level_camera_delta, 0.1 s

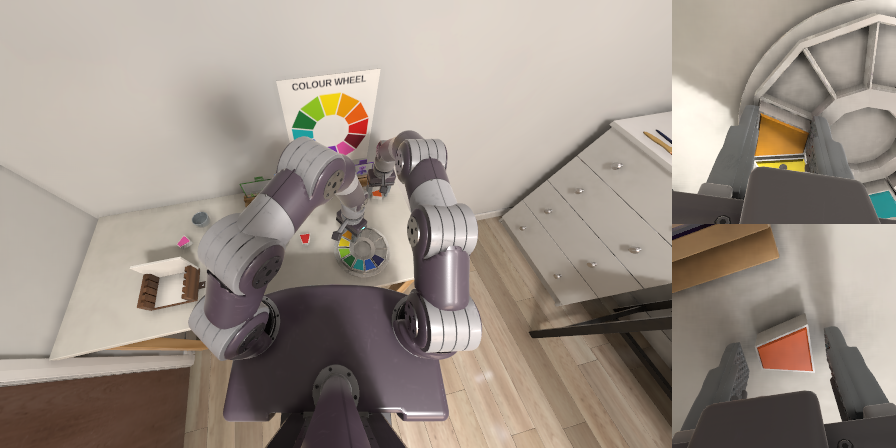R 167 735 562, 0 100 -1, 99 0 10, 60. L 50 727 371, 0 100 0, 72 0 -70, 38. Base. Head 0 60. Camera 1560, 0 87 49, 100 0 0

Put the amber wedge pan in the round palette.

R500502500 L499501500500500500494
